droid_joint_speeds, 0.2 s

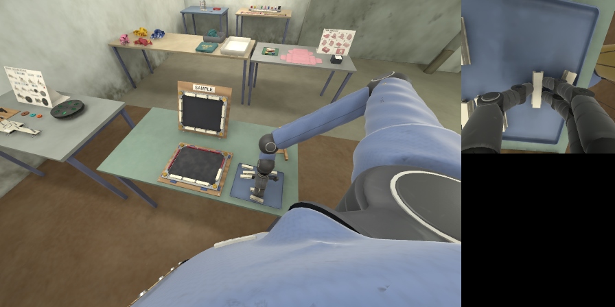R joints 77 61 -122 130 -58 -31 5, 410 -330 26, -1 1 -100, -84 55 2, 14, tips 0 -20 176, 15 16 179, -15 17 179. Torso joints 916. Base. Camera 123 -38 874, 56 -23 -80, -39 -92 0

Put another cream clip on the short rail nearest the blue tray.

[0.03, 0.02, 0.01, 0.04, -0.05, 0.02, 0.04, 1.00, 0.000, 0.046, -0.017, 0.000, -0.027, -0.011, 0.000, -0.031, -0.011, 0.000, 0.000, 0.000, 0.00]
